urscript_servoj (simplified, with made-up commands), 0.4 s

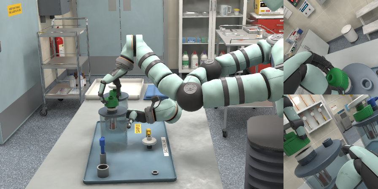R joints 90 -3 -92 47 13 -59 -153, 648 216 106, 57 80 -21, 81 -58 0, 81, tips 13 -28 92, 18 107 92, 3 108 93. L joints 79 33 -31 69 80 -146 130, 654 232 199, 0 0 -100, -65 -76 0, 39, tips 13 -13 105, 18 -65 105, 3 -65 106. Torso joints 235. Base. Camera 222 1432 620, 25 -92 -30, -97 -25 -2
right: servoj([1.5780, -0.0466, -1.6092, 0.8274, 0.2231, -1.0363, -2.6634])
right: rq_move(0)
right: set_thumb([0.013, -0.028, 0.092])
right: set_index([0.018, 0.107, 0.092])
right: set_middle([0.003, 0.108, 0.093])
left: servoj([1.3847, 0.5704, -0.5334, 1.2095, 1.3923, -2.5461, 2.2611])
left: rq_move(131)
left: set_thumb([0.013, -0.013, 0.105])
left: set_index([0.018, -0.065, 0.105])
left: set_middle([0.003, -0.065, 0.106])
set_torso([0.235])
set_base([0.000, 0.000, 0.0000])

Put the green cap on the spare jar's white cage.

right: servoj([1.5781, -0.0437, -1.6092, 0.8257, 0.2215, -1.0331, -2.6650])
right: set_thumb([0.013, -0.029, 0.092])
right: set_middle([0.003, 0.107, 0.093])
left: servoj([1.3838, 0.5719, -0.5329, 1.2099, 1.3914, -2.5436, 2.2580])
left: rq_move(178)
left: set_thumb([0.014, -0.028, 0.102])
left: set_index([0.017, -0.056, 0.104])
left: set_middle([0.003, -0.058, 0.104])
set_base([0.000, 0.000, -0.0002])
